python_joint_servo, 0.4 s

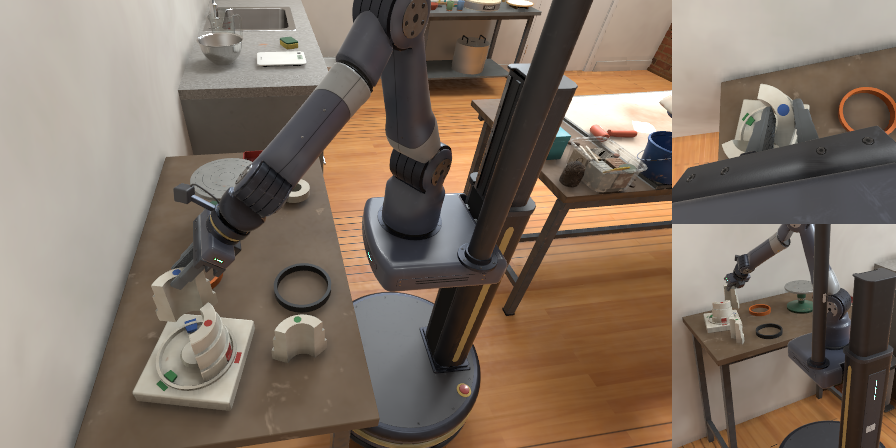R joints -35 30 95 125 -23 72, 558 261 176, 70 9 -71, 15 -99 1, 25. Torso joints 515. Base. Camera 357 750 700, -11 -75 -65, -99 12 3
arm.servo_j([-0.610, 0.524, 1.651, 2.179, -0.404, 1.253])
arm.gripper.move(0.025)
torso.move(0.515)
base.move(0.000, 0.000, 0.000)

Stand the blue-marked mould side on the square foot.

arm.servo_j([-0.641, 0.609, 1.635, 2.028, -0.387, 1.431])
arm.gripper.move(0.000)
